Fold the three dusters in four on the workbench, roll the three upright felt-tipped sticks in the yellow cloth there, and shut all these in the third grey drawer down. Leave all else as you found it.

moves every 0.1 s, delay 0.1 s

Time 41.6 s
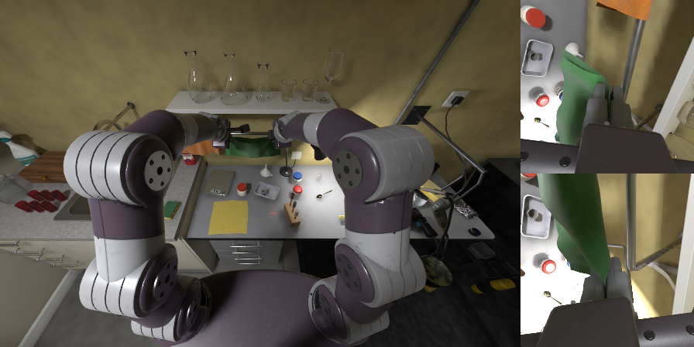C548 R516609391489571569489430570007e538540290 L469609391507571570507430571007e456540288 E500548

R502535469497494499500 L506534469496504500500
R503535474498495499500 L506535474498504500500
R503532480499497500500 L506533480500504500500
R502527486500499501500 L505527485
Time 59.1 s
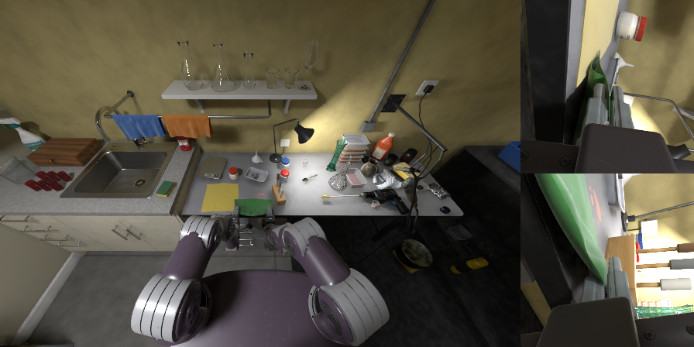C548 R514731385500518598500402518007e522654309 L465730385500518598500402518007e463652318 E500548

R501502493 L500502494
hold
hold
L501499499
hold
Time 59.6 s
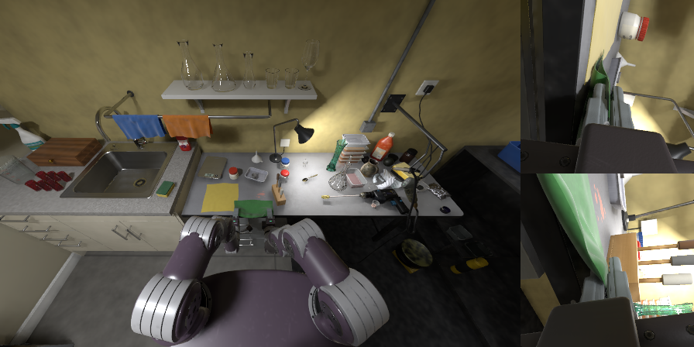C548 R514731383500517598500402517007e522655308 L465731383500518598500402518007e463653317 E500548

R500499499
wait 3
R500499499500500501511
R500498499
hold
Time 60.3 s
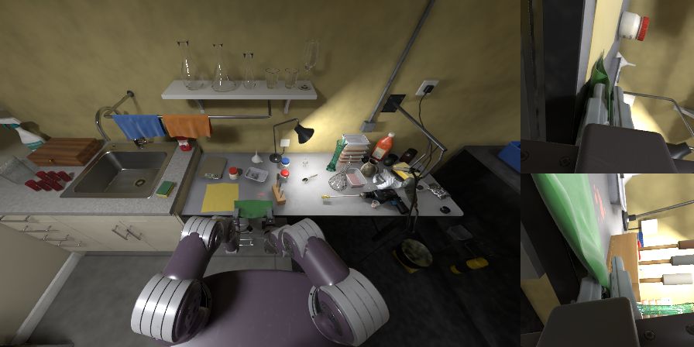C548 R514731383500517598500402517018e522655308 L465731383500518598500402518007e463653317 E500548

R501499499
R504499499
R509499499 L500499499
R514499500
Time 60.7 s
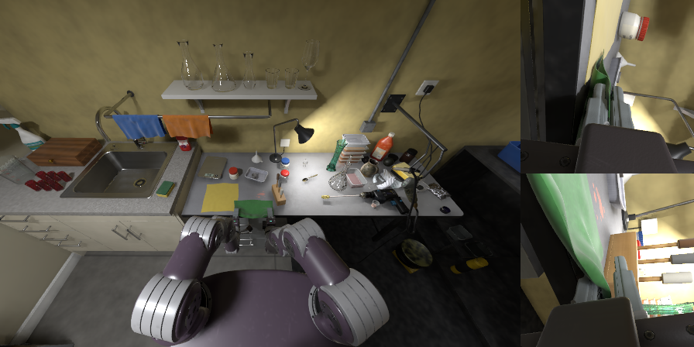C548 R515731383500517598500402517018e522655308 L465731383500518598500402518007e463653317 E500548

R518499500
R520499500
R521498499500500500503
R521497496
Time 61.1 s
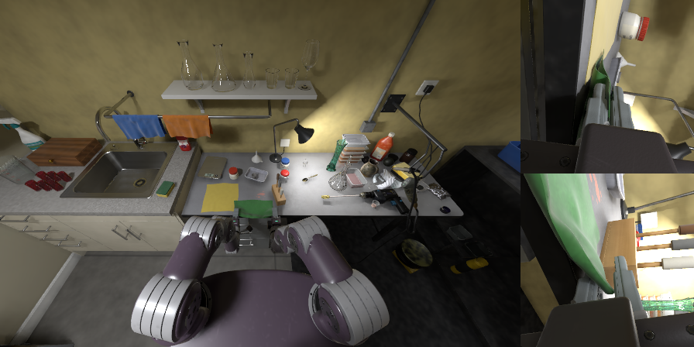C548 R523731383500517598500402517019e527655310 L465731383500518598500402518007e463653317 E500548

R521496494
R520494491
R519491488
R518489487
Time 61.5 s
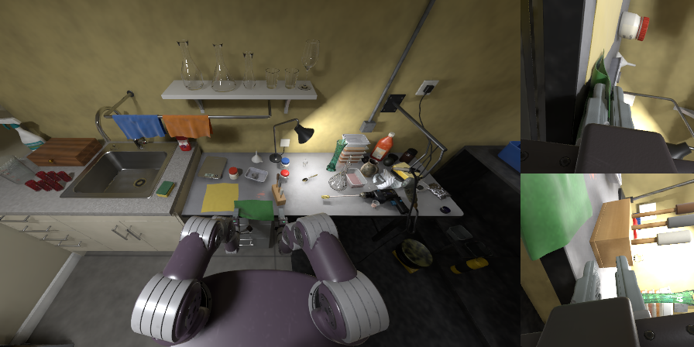C548 R532729380500518598500402518021e533652311 L465731383500518598500402518007e463653317 E500548

R518488487501500500504
R518488488
R518489490500501500500
R518488491498501500500
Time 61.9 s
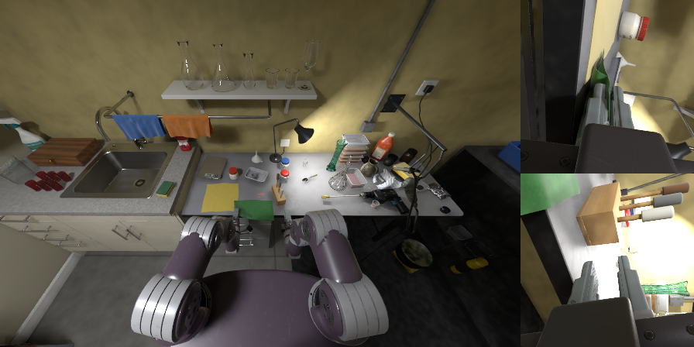C548 R540725375500518598501402518025e539646312 L465731383500518598500402518007e463653317 E500548

R517488492497502500505
R517487493497502500500
R517486494497502500500
R517486494497502500500
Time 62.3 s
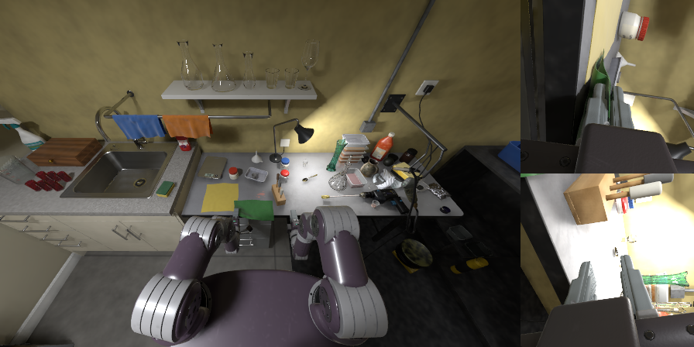C548 R547719371502523597501403523030e545639314 L465731383500518598500402518007e463653317 E500548

R516485494497502500505
R516484494497502500500
R516484495497502500500
R516483495497502500500
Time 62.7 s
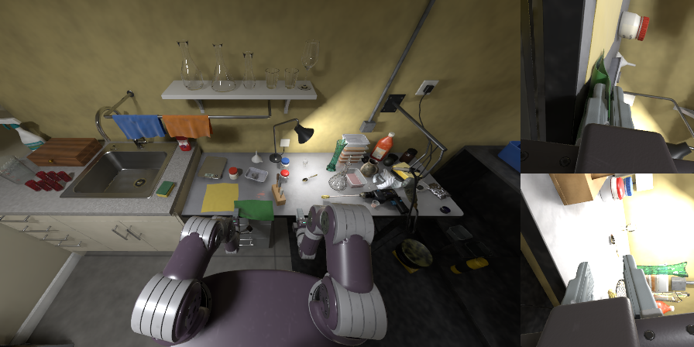C548 R555713369505528596502404528035e551629314 L465731383500518598500402518007e463653317 E500548

R515482495497502500504
R514483497498501500500
R512485497498501500500e509482495
R509487498498501500500
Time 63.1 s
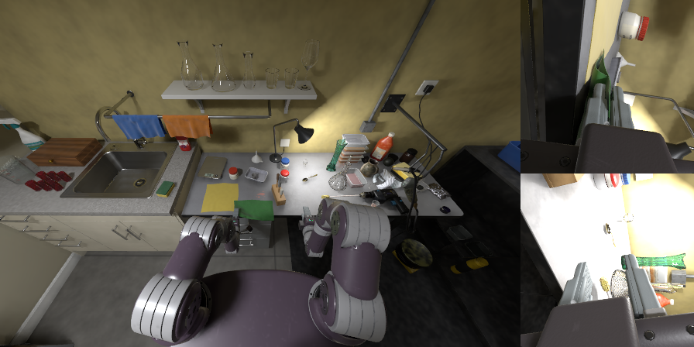C548 R561706367507533594503405532039e557620314 L465732383500518598500402518007e463653317 E500548

R506490498499501499500
R503495499
hold
hold
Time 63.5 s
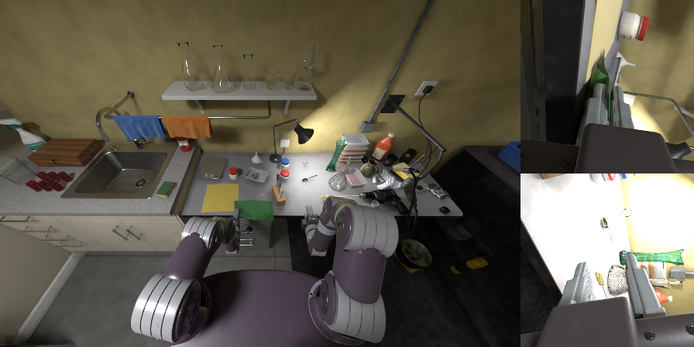C548 R563704367508534594503406534039e559615313 L465732383500518598500402518007e463654317 E500548

hold
Re500500500 Le501500502
R500500499e499502500 L500498499e501500503
R500504499e499505500 Le501500504
R500508499e499509500 L499499499e501501504
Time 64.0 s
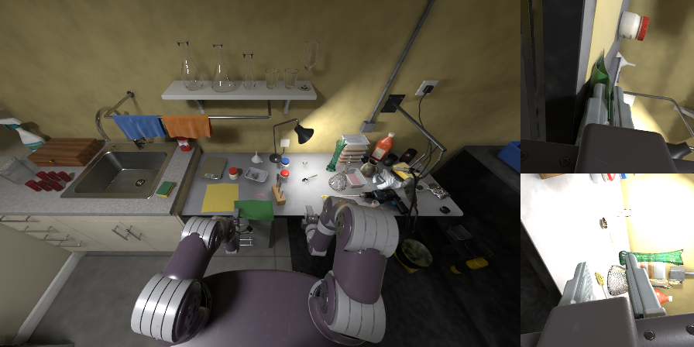C548 R563704367508534594503406534039e558615313 L465732383500518598500402518007e463653318 E500548

R500511499e499512500 Le501501504
R499513499e499514501 Le501500503
R499509499e499510501 Le501501502
R500504499e500505500 Le501501501
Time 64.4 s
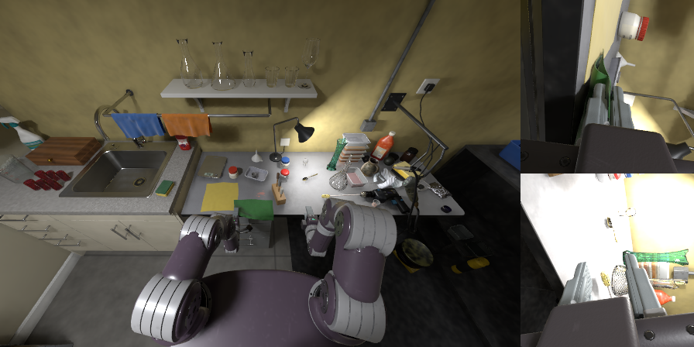C548 R563706367508534594503406534039e558618313 L464729383500518598500402518007e463650319 E500548

R500502498e500503500 Le501501501
hold
R499500499
hold
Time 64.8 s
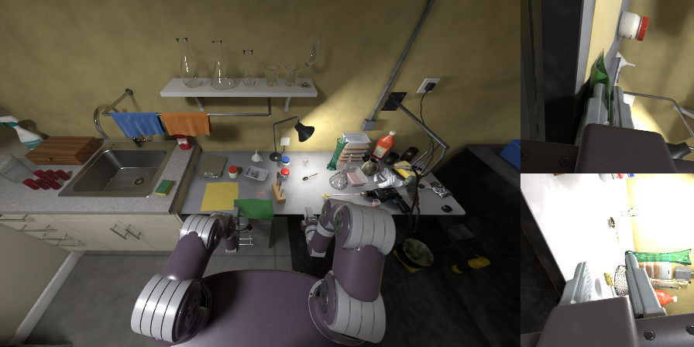C548 R563707367508534594503406534039e559618313 L464728383500518598500402518007e463649320 E500548

L500499499
hold
hold
hold
R500499499
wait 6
L500497499500501504500
L500494499500501508500
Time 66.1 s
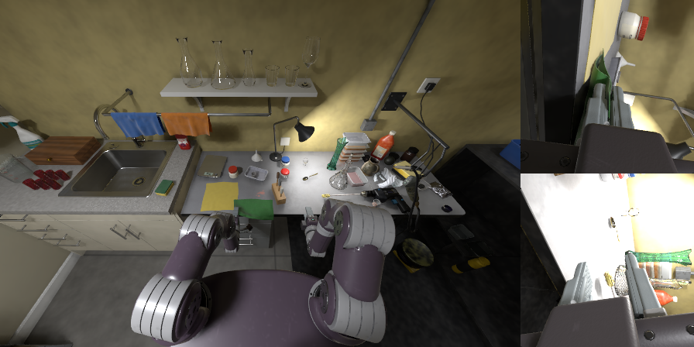C548 R563707367508534594503406534039e559619313 L465728383500518598501402518007e463649320 E500548

L501491499500502512500
L502489500500503516500
L502489500500503517500
L503489499500503517500
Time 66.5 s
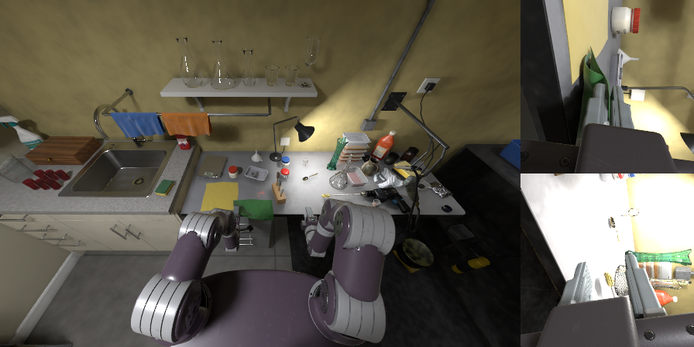C548 R563707367508534594503406534039e558619313 L465724383500518598521404518007e464646321 E500548

L505489499501503518500
L506489500501503518500
L506490499500503517500
L507490499500503517500
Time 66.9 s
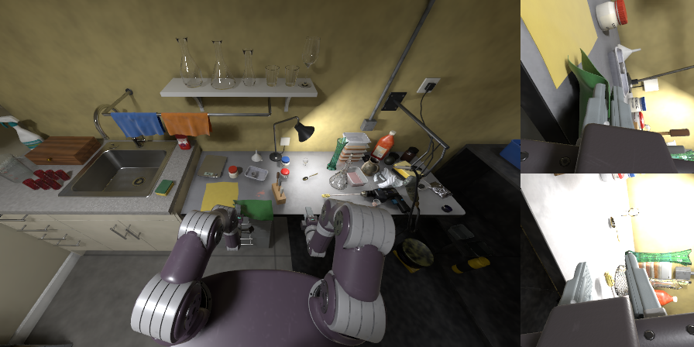C548 R563707367508534594503406534039e558619313 L468720383500518598547413515007e466642322 E500548

L508490500500503517500
L510490500500503517500
L510491499500503518500
L511491500500503517500
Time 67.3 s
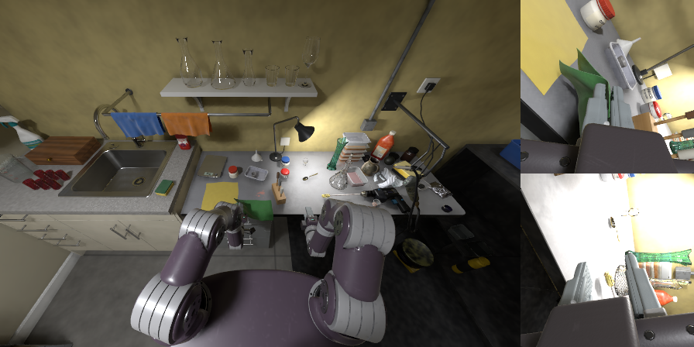C548 R563707367508534594503406534039e558619313 L472716383500518598569429513007e470637323 E500548

L511492500500503517500
L512493500500503517500
L512494499500503517500
L514493499500503517500
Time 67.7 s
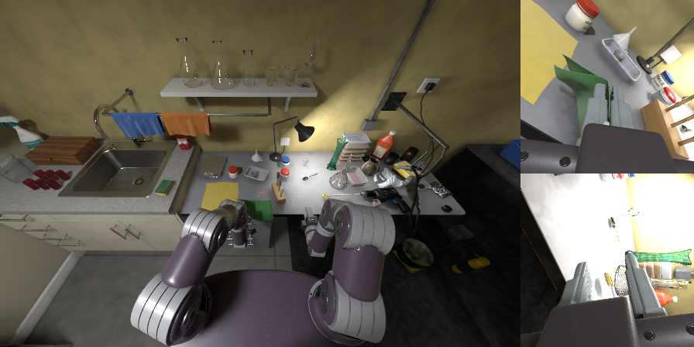C548 R563707367508534594503406534039e558619313 L477713383500518598586450509007e474634322 E500548

L514494500500503518500
L514495500500503518500
L514496500500503517500
L514496500500503517500
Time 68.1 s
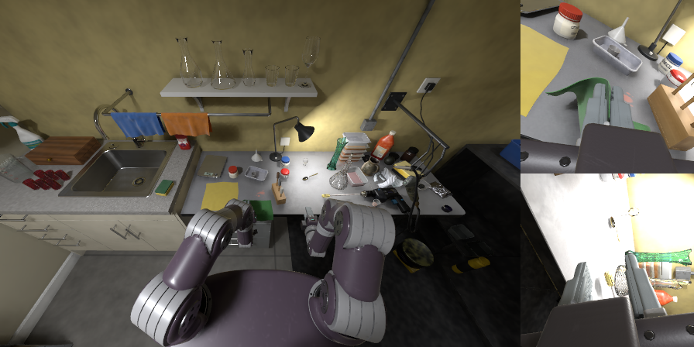C548 R563707367508534594503406534039e558619313 L483711383500518598597475505007e480632321 E500548

L515497500500503517500
L515497500500503517500
L514498500500503517500
L515499500499503517500
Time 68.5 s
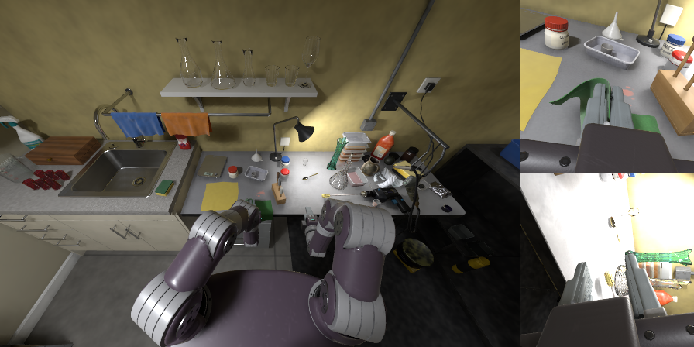C548 R563707367508534594503406534039e558619313 L490710384500518598600501500007e485631320 E500548

L515500500499503517500
L514501500500503517500
L514501501500504518500
L513502500500504518500
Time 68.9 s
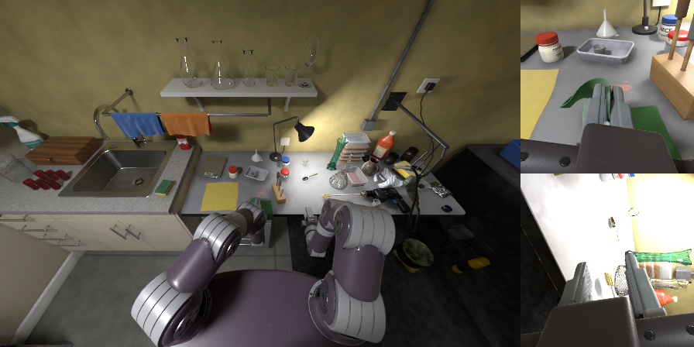C548 R563707367508534594503406534039e558619313 L496711384500518598596528495007e490632318 E500548

L514502500500503517500
L513504500499503517500
L512504501499503517500
L511504500500503516500
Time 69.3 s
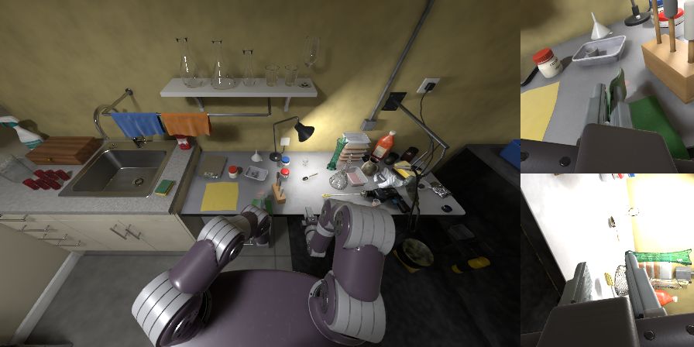C548 R563707367508534594503406534039e558619313 L503712385500519598585552490007e493634316 E500548

L506502499500502509500
L502500499500501503500
hold
hold
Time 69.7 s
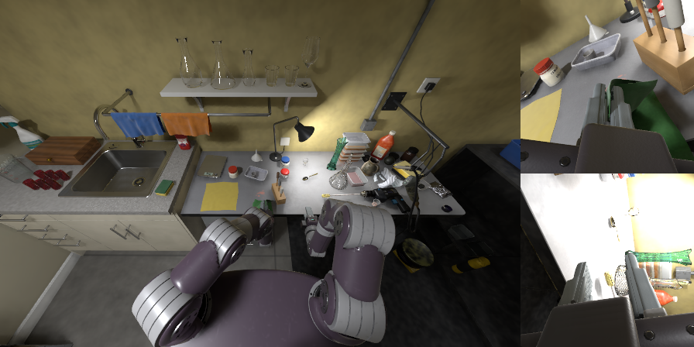C548 R563707367508534594503406534039e558619313 L505713385500519598577562488007e495636315 E500548

hold
hold
L498499499
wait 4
L501499502500501503500
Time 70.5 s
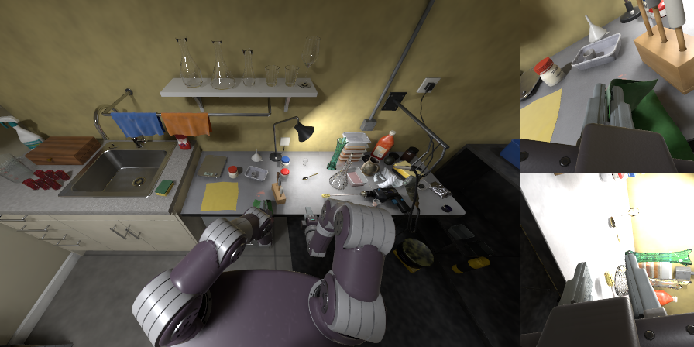C548 R563707367508534594503406534039e558619313 L505713385500519598578562488007e495636315 E500548

L503499505500501506500
L505500507500501509500
L507502508500502512500
L508502509500503514500
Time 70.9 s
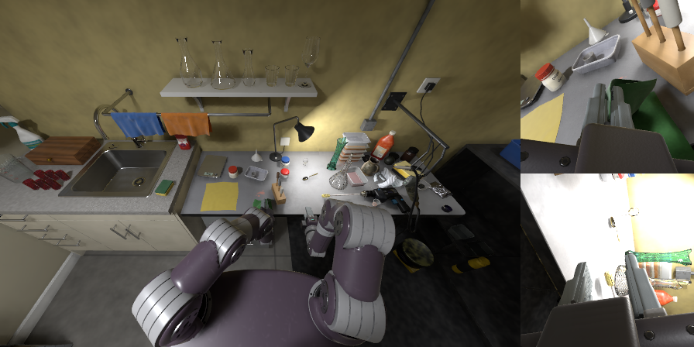C548 R563707367508534594503406534039e558619313 L507714387500519598572568487007e495637315 E500548

L507503507500503515500
L507503505501503516500
L507504503500503516500
L506506500500503516500
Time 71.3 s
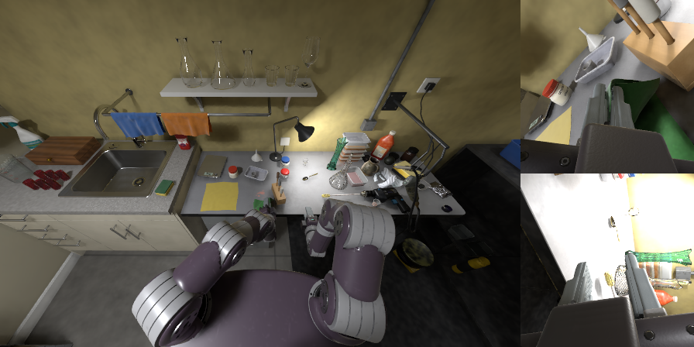C548 R563707367508534594503406534039e558619313 L510715391500518598554583485007e495641315 E500548

L505508497500503516500
L504509495500503516500
L504509495500503515500
L502509494499503514500
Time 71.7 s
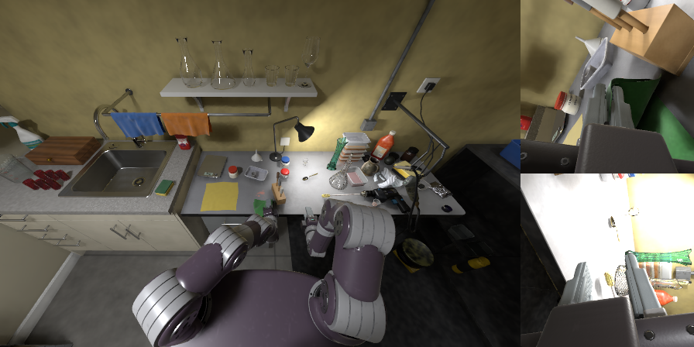C548 R563707367508534594503406534039e558619313 L513719391500517598531594483007e496645313 E500548

L501508492499503512500
L500508490499502510500
L499507489500501509500
L499506488500502508500
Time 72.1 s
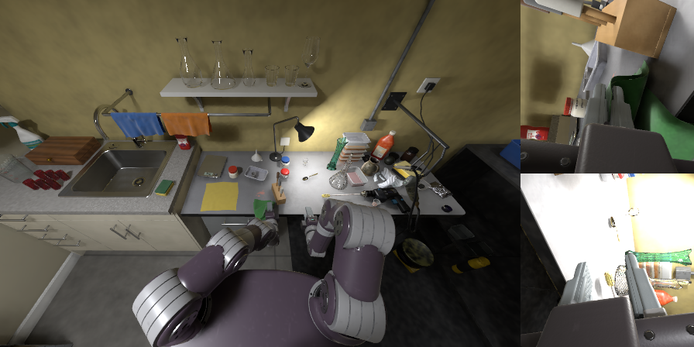C548 R563707367508534594503406534039e558619313 L514723388500519598512598481007e496649311 E500548

L499505488499502506500
L500503490499501505500
L500502492500500504500
L499501495
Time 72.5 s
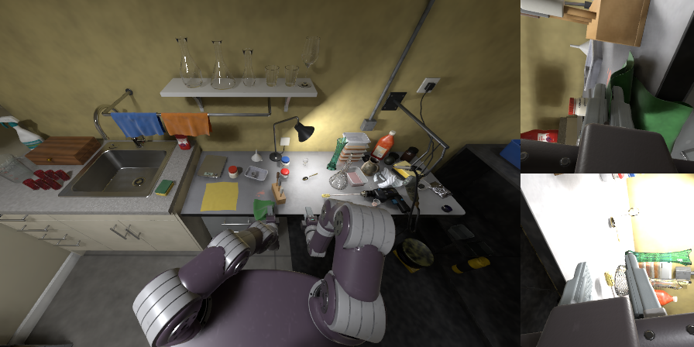C548 R563707367508534594503406534039e558619313 L514726383501519598501598481007e498650309 E500548

hold
hold
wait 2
L496499501500500498500
L493499502500499496514
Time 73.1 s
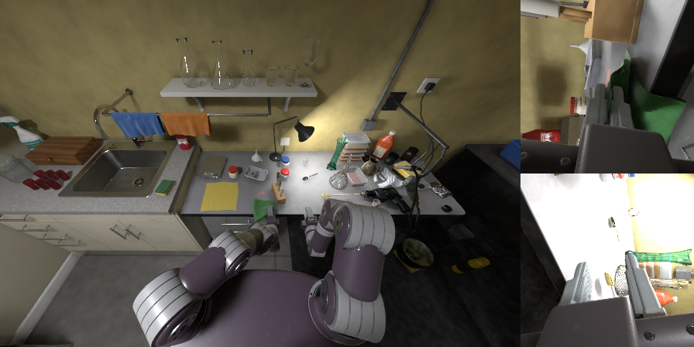C548 R563707367508534594503406534039e558619313 L514726382500519598500598481007e498650308 E500548

L493499501500499493500
L495498500500499492500
L497498500500498492500
L498499500500498493500
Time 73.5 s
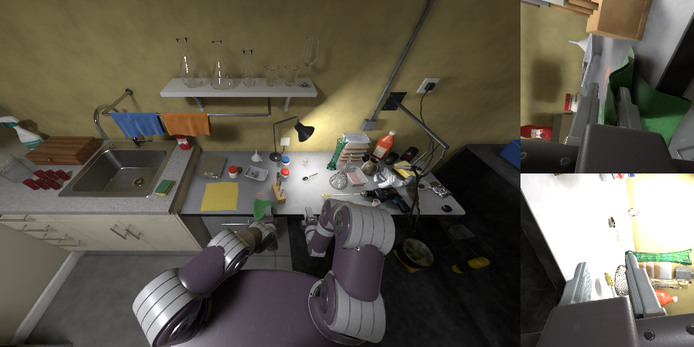C548 R563707367508534594503406534039e558619313 L512726383501519598509598481021e497650309 E500548

L499499499500498491500
L499499499500498488500
L500498499500497486500
L499498499500497484500
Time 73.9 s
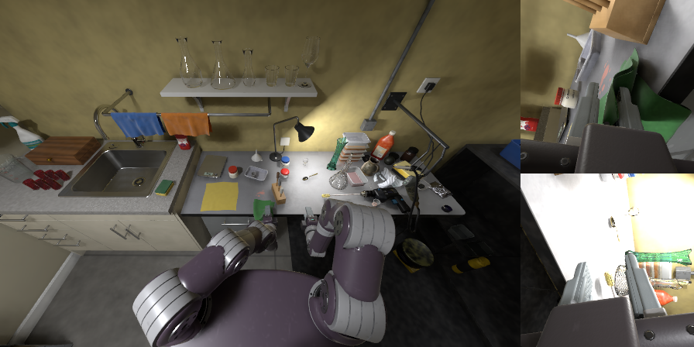C548 R563707367508534594503406534039e558619313 L511726383500520598524595481021e496650309 E500548

L499498499500497483500
L499498500500497484503
L499498499500497484500
L499497499500497484500
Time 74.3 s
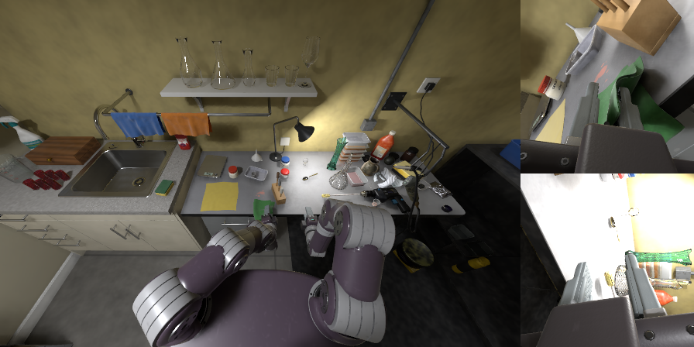C548 R563707367508534594503406534039e558619313 L512726383500520598547586482022e496649309 E500548

L500497499500496484500
L500498499499496484500
L500498499499497484500
L500497499500497484500
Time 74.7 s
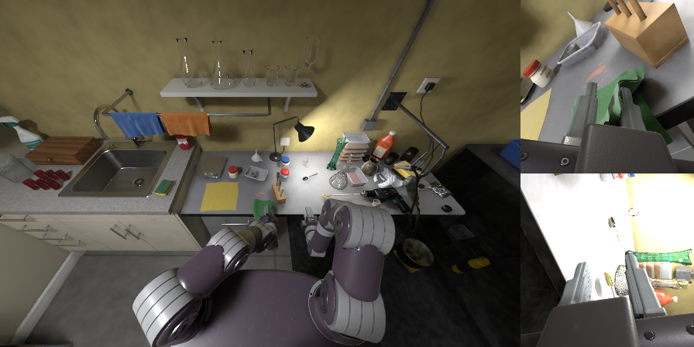C548 R563707367508534594503406534039e558619313 L512725383500521598568572485024e497648309 E500548

L503496499500497485500
L507495499499497487503
L512495499498497489500
L516494498498498489500
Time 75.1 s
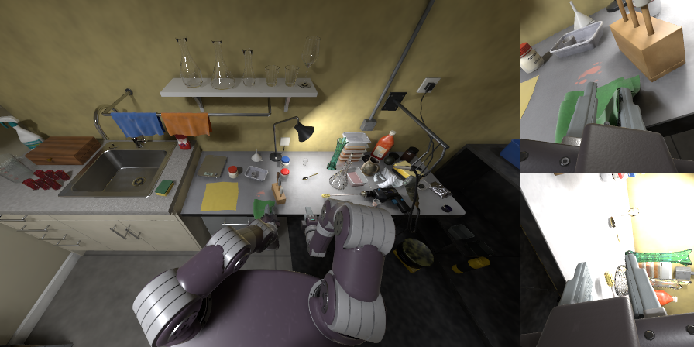C548 R563707367508534594503406534039e558619313 L514724383500522598583555488027e498646309 E500548

L513493498498498489500
L507493497498499491500
L504493496498500492500
L502492495498501493503
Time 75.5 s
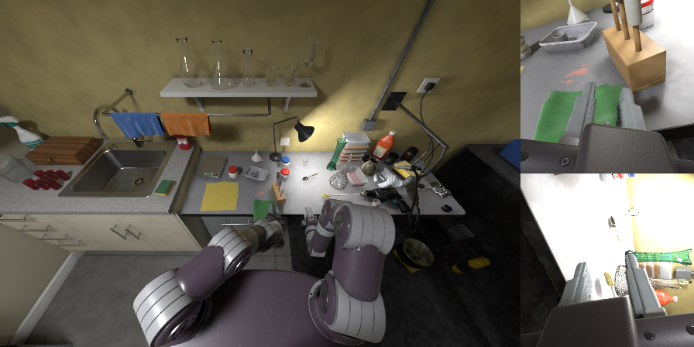C548 R563707367508534594503406534039e558619313 L519721382501525597591541489027e500643308 E500548

L501491493497502494500
L500490492497502495503
L500490490497501495500
L500490488498501494500
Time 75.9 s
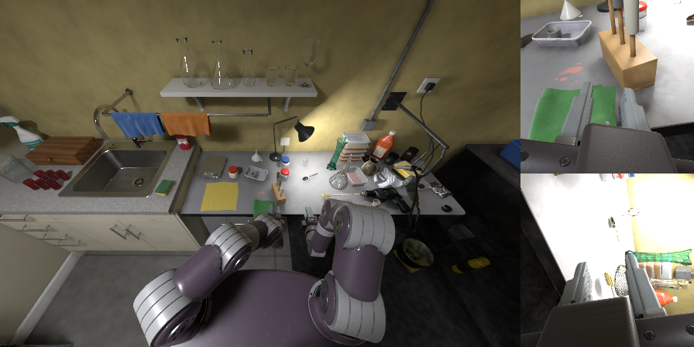C548 R563707367508534594503406534039e558619313 L520718380506529595594531485031e502636309 E500548

L501490486498501494500
L500490486497501495503
L500489486498501495500
L500490487498501495500
